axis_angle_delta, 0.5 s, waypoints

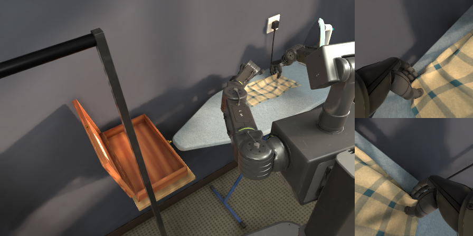R 723 -293 14, 0 0 -100, 99 14 0, 31, tips 13 17 104, 18 60 105, 3 61 105, -11 61 102, -23 60 91. L 690 -55 13, 0 0 -100, -99 -14 0, 31, tips 13 -17 105, 18 -61 105, 3 -60 105, -11 -61 102, -23 -61 92. Base. Camera -351 504 880, 73 -14 -67, -28 -95 -11

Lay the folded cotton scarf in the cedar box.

right position: -0.1 0.1 -0.2; rotation: -0.01 -0.03 -1.00 0.2; gripper: 1.7; thumb: 0.0 0.7 0.0; index: 0.0 -0.8 0.0; middle: 0.0 -1.0 0.0; ring: 0.0 -1.0 0.0; little: 0.0 -0.9 0.0
left position: 0.1 0.0 -0.2; rotation: 0.17 0.11 -0.98 0.4; gripper: 0.7; thumb: 0.0 -0.7 0.0; index: 0.0 0.9 0.0; middle: 0.0 0.9 0.0; ring: 0.0 1.0 0.0; little: 0.0 0.9 0.0
base: 0.0 0.0 0.0
